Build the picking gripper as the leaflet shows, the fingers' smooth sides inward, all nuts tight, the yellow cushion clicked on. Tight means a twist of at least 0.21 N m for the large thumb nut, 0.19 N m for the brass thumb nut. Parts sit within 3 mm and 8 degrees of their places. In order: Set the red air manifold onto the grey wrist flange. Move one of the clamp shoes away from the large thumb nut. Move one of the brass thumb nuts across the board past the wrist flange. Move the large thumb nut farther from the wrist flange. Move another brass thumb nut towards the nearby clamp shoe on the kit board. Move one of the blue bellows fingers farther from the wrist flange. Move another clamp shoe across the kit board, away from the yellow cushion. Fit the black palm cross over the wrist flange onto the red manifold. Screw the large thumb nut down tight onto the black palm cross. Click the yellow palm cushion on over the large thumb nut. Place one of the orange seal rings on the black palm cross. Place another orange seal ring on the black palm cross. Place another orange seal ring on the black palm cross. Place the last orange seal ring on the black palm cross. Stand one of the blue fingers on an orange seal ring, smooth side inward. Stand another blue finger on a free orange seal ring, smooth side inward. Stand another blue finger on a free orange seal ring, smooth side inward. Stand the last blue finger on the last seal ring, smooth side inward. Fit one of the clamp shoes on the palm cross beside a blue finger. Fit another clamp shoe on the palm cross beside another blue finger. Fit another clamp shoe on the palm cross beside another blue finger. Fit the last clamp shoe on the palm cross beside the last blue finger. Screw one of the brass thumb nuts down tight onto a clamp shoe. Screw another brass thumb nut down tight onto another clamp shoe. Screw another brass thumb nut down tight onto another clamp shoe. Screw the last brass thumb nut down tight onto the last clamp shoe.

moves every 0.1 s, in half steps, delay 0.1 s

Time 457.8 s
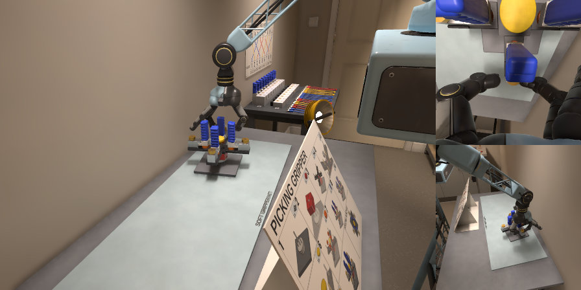C525 R506596491500600500403500526032t500474658i530625657m500529661r470625657e592452473

R483500532m500497499
R506500552e510518503
R528498540m500501500e525508501
R534500506t500502499m500501500e529498499
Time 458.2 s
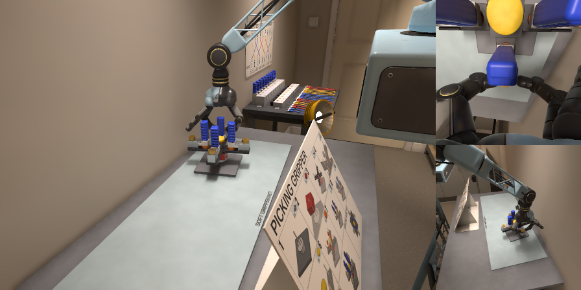C525 R504596495500600500403500525028t500472659i530625657m500523660r470625657e590454473

R516500465e514486497
R497500447
R484496467m500495499
R483492501m500493498
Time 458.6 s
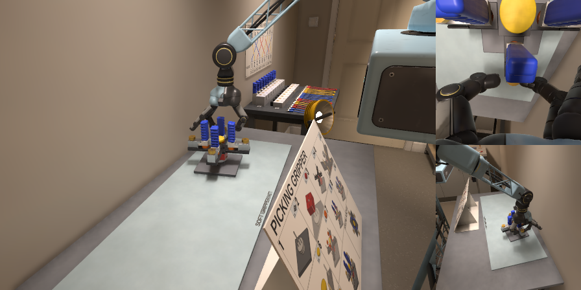C525 R506596491500600500403500525032t500474658i530625657m500529661r470625657e592452473

R488492516m500494498
Rm500497499
Rm500501500
hold
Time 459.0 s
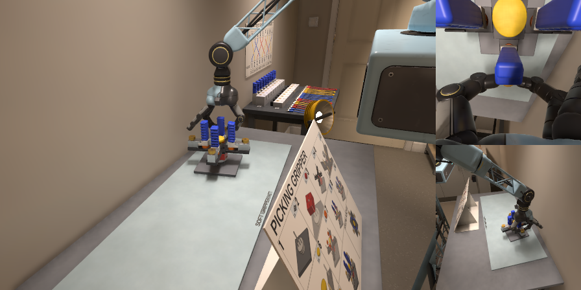C525 R504595492500600500403500525025t500474658i530625657m500522659r470625657e590452473

R500496500t500498500m500503501
R500482500t500497500m500503500
R500464500m500503500e510478494
R500448500e514470492
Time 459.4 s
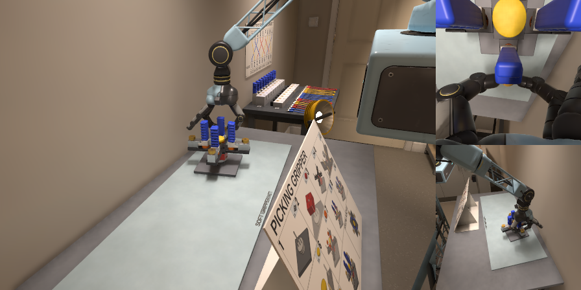C525 R504594492500600500403500525028t500473658i530625657m500525660r470625657e590451473

R500440500e516462489
R500436500t500499500e514460488
R500436496e513460487
R495444476e505460487
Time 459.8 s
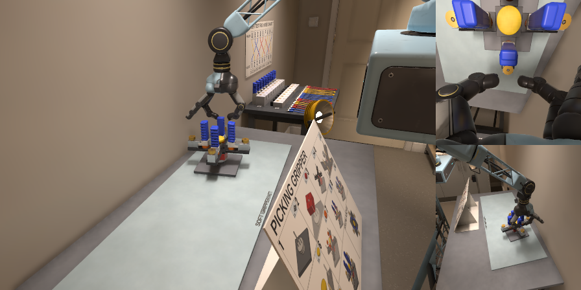C525 R504583492500600500403500525032t500472658i530625657m500527660r470625657e593444471

R490456454500498500500e497460486
R482468422500496500500e487464487
R479478399498494499500e478464487
R476488388498494499500e469468489
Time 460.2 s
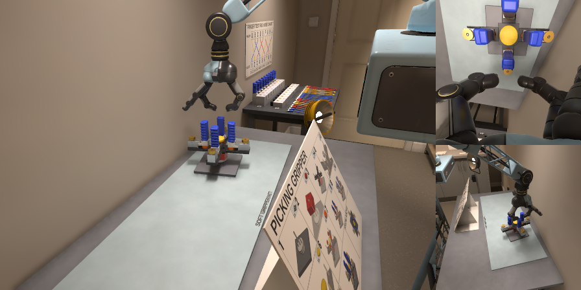C525 R502573483500600501403500524032t500471658i530625657m500527660r470625657e594435468

R474498387500494500500e461474491
R474508387500496500500e455484494
R477516391498496499500e446492496
R482526410497496501500e453504500
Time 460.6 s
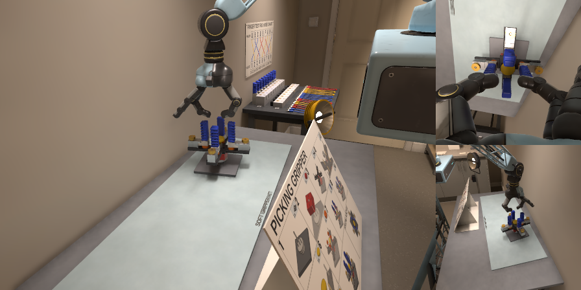C525 R497572460500600501402500520032t500471658i530625657m500527660r470625657e586429465

R486534434497496501500e457518505
R494544464e471532510
R498552487e476540513
R500554500500500500500e485540514
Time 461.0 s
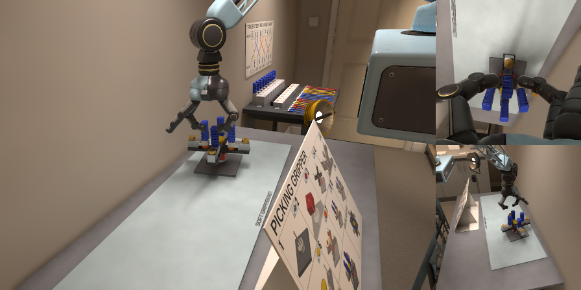C525 R494579446500600500402500518032t500471658i530625657m500527660r470625657e577432466

R499544502e488532512
R500528500
hold
hold
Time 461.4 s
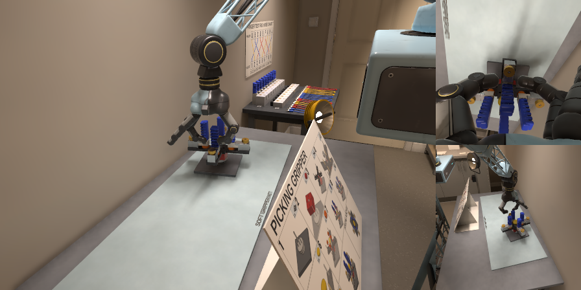C525 R494588446500600500402500518032t500471658i530625657m500527660r470625657e574438468

hold
R500514500t500501500
R500528500t500504499i500498502m500495498r500498502
R499536502t500502500i500500499m500499500r500501500
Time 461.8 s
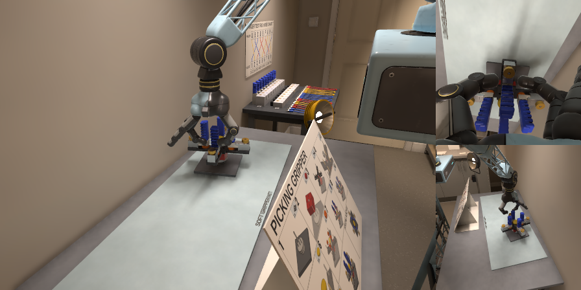C525 R494590446500600500402500518032t500471658i530625657m500527660r470624657e573439469

R499532502t500502499i500499500m500497499r500500501e489530507
R497520486t500506498i500495504m500491497r500495505e490522506
R498510473t500499500i500501499m500500501r500499500
R503504476t500503499i500499502m500495499r500499501
